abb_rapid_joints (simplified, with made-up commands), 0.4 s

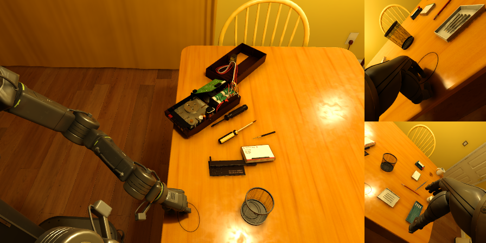R joints 119 41 -117 113 -110 63 -101, 540 -135 300, 0 0 -100, 100 0 0, 81, tips 13 -10 103, 18 89 104, 3 90 105, -11 90 102, -24 88 86. L joints 25 18 -45 90 4 -68 46, 539 87 -3, 0 0 -100, -100 0 0, 5, tips 14 -27 90, 15 -52 91, 5 -37 62, -8 -34 56, -17 -33 50. Torso joints 726. Camera 592 -207 808, -6 64 -77, 100 6 -2
T_ROB_R: MoveAbsJ [118.6,41.0,-117.0,113.1,-110.4,63.5,-101.4], v10, fine, tool0;
T_ROB_R: g_MoveTo 80.6;
T_ROB_R: Set_thumb [12.5,-10.4,103.3];
T_ROB_R: Set_index [17.8,89.0,104.3];
T_ROB_R: Set_middle [3.3,89.6,105.3];
T_ROB_R: Set_ring [-10.6,89.9,102.2];
T_ROB_R: Set_little [-23.7,87.8,85.8];
T_ROB_L: MoveAbsJ [24.6,17.9,-44.9,89.5,3.7,-67.9,45.9], v10, fine, tool0;
T_ROB_L: g_MoveTo 5.0;
T_ROB_L: Set_thumb [14.2,-26.6,90.2];
T_ROB_L: Set_index [14.9,-51.9,90.9];
T_ROB_L: Set_middle [5.2,-36.6,62.1];
T_ROB_L: Set_ring [-8.0,-34.2,55.7];
T_ROB_L: Set_little [-17.5,-33.2,49.9];
Set_torso [725.5];

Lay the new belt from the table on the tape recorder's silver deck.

T_ROB_L: MoveAbsJ [24.6,17.9,-44.9,89.3,3.6,-67.9,46.0], v10, fine, tool0;
T_ROB_L: g_MoveTo 0.0;
T_ROB_L: Set_thumb [14.3,-31.8,90.2];
T_ROB_L: Set_index [15.1,-46.5,91.1];
T_ROB_L: Set_middle [5.2,-36.4,62.4];
T_ROB_L: Set_ring [-8.0,-34.2,55.8];
T_ROB_L: Set_little [-17.3,-33.2,49.9];
